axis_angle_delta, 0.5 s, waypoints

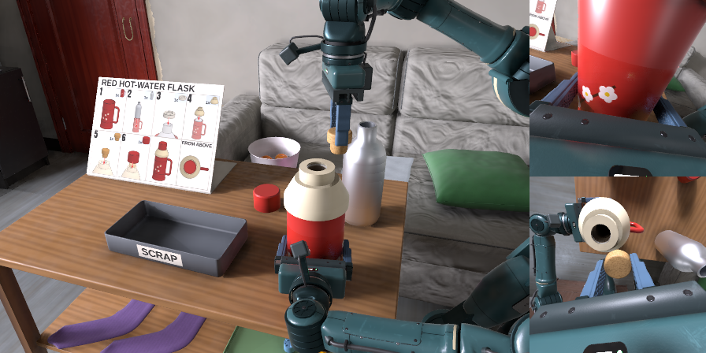R 486 -50 314, 0 0 -100, 0 -100 0, 39. L 525 -31 90, -18 -98 -6, -98 18 -1, 105. Base. Camera 620 603 596, -1 -88 -48, -100 3 -4

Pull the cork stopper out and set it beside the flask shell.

right position: -8.0 -4.1 -7.8; rotation: 0.12 0.96 0.24 0.2; gripper: 0.1
left position: 0.0 0.0 0.0; rotation: 0.08 -0.20 0.98 0.1; gripper: 9.5
